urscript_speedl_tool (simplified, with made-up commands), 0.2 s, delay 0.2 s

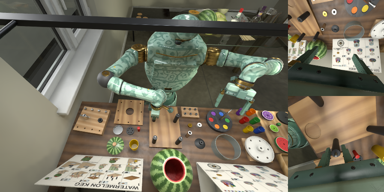R 80 767 372, 0 100 0, -18 0 -98, 35. L 441 569 316, -19 86 -47, 92 -1 -39, 110. Base. Camera 877, 1 83 56, 100 -1 0

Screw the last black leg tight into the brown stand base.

right: speedl(in_tool([-0.002, -0.001, -0.001, 0.00, 0.00, -2.00]), a=5)
right: rq_move(174)
left: speedl(in_tool([0.000, 0.000, 0.000, 0.00, 0.00, 0.00]), a=5)
left: rq_move(0)
set_base([0.000, 0.000, 0.00])
